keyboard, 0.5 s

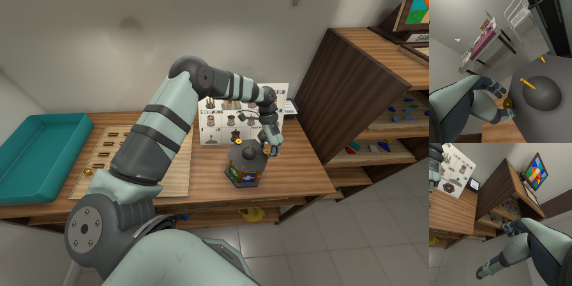R 402 263 81, 0 100 1, 55 -1 84, 81, tips 13 -10 103, 18 89 104, 3 90 105, -11 90 102. L 199 508 351, 0 100 0, -46 0 89, 34, tips 13 -15 105, 20 -62 105, 5 -62 105, -8 -34 52. Base. Head 33 53. Camera 684, 0 80 60, 100 0 0

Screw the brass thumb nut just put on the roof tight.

L> f7 q27 ring 0 0 1
